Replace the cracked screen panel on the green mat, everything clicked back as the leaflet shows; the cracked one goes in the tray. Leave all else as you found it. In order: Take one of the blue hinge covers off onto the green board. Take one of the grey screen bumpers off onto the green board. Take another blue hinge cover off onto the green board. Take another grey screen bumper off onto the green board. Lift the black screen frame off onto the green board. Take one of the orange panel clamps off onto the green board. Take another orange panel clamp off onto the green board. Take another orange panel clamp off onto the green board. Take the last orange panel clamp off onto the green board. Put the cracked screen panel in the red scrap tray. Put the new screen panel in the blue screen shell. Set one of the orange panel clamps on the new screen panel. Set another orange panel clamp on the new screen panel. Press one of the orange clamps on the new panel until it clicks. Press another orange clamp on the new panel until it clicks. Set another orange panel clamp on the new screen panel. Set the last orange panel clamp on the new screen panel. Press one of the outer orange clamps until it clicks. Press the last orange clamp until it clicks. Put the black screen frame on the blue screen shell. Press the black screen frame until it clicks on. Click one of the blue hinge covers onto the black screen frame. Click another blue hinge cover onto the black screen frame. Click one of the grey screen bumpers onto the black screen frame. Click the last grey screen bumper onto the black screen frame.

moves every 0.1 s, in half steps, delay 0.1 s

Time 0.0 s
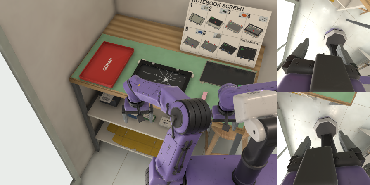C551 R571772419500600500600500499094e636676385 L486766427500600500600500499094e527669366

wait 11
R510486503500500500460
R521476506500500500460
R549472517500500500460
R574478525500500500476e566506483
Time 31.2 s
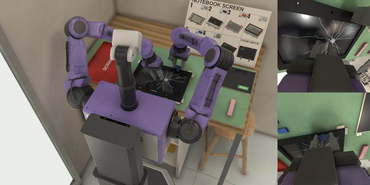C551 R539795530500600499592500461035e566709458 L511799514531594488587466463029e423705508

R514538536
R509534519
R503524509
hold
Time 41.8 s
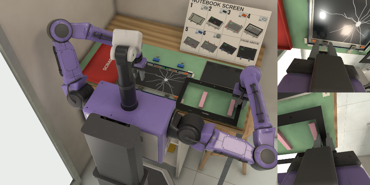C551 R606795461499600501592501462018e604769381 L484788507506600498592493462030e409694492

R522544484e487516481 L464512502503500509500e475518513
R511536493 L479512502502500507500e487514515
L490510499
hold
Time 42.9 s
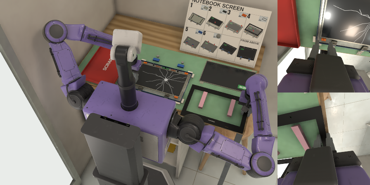C551 R612802456500600500592500461018e601773377 L477790507500600500592500461030e404697494

hold
hold
hold
R500502500500500500512 L500502500500500500497
R498500499 L500504500
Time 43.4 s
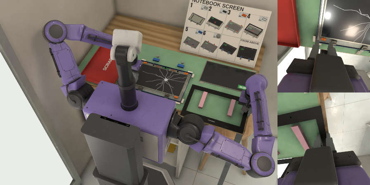C551 R612802456500600500592500461018e601773377 L477790506500600500592500461030e403697494

R495484503 L498506499
R488466507501500502500 L498508499
R464452522501500504500 L498510499
R434450538502500507500 L500510500
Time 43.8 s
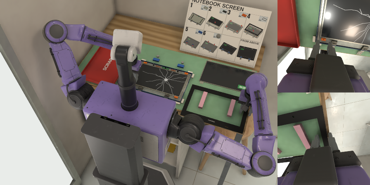C551 R611800457499600501592501461030e602772377 L477791506500600500592500461027e404697494

R403462556503500509500 L500512500
R381478566505500510500 L499512502
R370492571505500512500 L498514499
R365498574505500512500 L498514499
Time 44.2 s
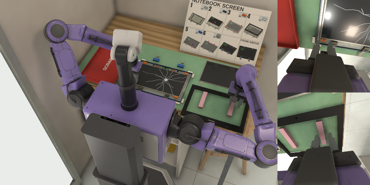C551 R596794466495600502592505461030e606762382 L477793506500600500592500461027e404697495

R364500576505500512500 L498516499
R364500576507500512500 L500516500
R363500577507500512500 L500516500
R363500577507500512500 L500514500
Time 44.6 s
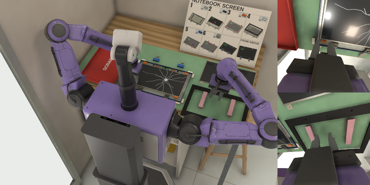C551 R575794477490599504591511461030e609744394 L477795506500600500592500461027e405697495

R363500577507500512500 L500512500
R363500577508500515500e471428617 L500512500
R363500577508500515500e464442619 L500510500
R361500577508500515500e457452619 L500510500
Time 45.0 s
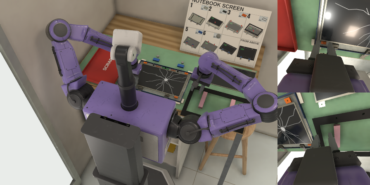C551 R554794489484599506591517461030e605727412 L477797506500600500592500461027e407698496

R361500577507500512500e449458620 L500510500
R361500577507500512500e441468618 L500510500
R361500577507500512500e436476614 L500508500
R364500576507500512500e432484607 L500508500
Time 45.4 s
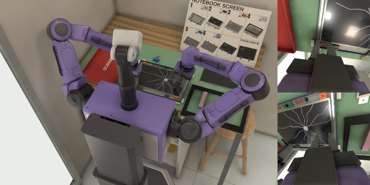C551 R532794501478597509589524462030e597720432 L477799506500600500592500461027e408698497

R371498572507500512500e430492598 L500506500
R381500566507500512500e434498586 L500506500
R399506557507500512500e440504572 L500504500
R417516546e450510560 L500504500
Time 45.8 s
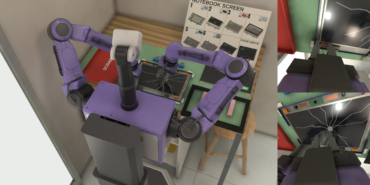C551 R512794512472595511588530463030e586718448 L477800506500600500592500461027e408698497

R444526531504500507500 L500504500
R467532519
R486532510 L500502500
R494530505
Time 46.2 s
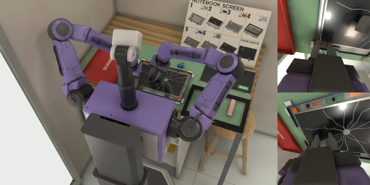C551 R503798517469594512587533463030e580720456 L477801507500600500592500461027e408698498

hold
R499520502
hold
hold
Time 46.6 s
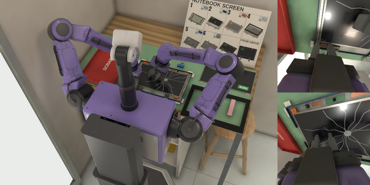C551 R503799517469594513587534463030e579720457 L477801506500600500592500461027e408698498

hold
hold
hold
L501502504
hold
hold
L499502504500500500473
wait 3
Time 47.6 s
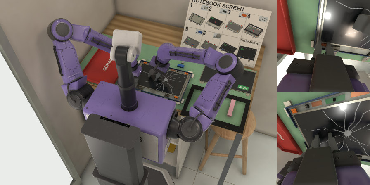C551 R503799517469594513587534463029e579720457 L477801506500600500592500461017e408698498

L499500504
L499492504
L501484504
L504472514e487502496
L510468528e491504501
L520474556e504512516
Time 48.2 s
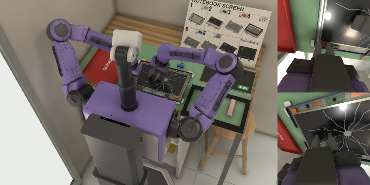C551 R503799517469594513587534463029e579720457 L477798507500600500592500461017e407698497

L531486583e520516529
L539496606e536524540
L545500620e545528545
L547500627e551532547
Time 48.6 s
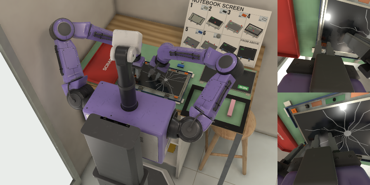C551 R503799517469594513587533463029e579720457 L482795519500600500592500461017e409700501

L548502630e555536546
L547502627e557540545
L544504624e556542542
L541508613
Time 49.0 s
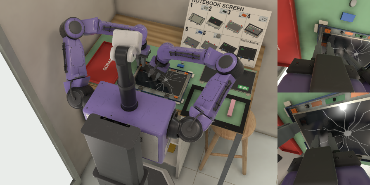C551 R503799517469594513587533463029e579720457 L489795539500600499592500461017e418706508

L535516598
L529526576
L520534556
L514536536
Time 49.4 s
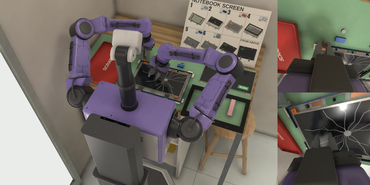C551 R503799517469594513587533463029e579720457 L494797554500600500592500461017e426713514

L506532521
L503522509
hold
hold
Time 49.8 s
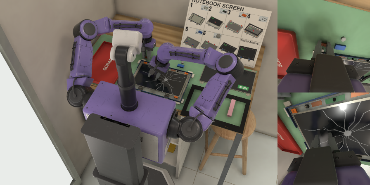C551 R503799517469594513587533463029e579720457 L496802557500600500592500461017e429716516

hold
hold
L501502502498500499510
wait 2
L499502502500500500500
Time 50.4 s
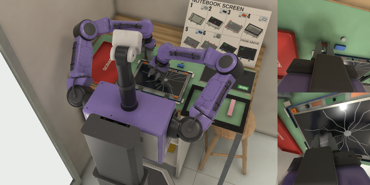C551 R503799517469594513587534463029e579720457 L496802557500600500592500461017e429716516

hold
hold
L499492502
L499476498
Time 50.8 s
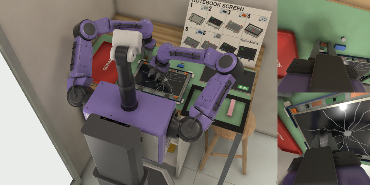C551 R503799517469594513587534463029e579720457 L496802557500600500592500461027e429716516

L496464480e481480488
L490462451
L486476435
L485500433
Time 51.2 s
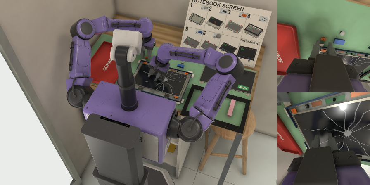C551 R503799517469594513587534463029e579720457 L495797552500600500592500461027e427713514

L489522448
L492532470
L497528489
hold
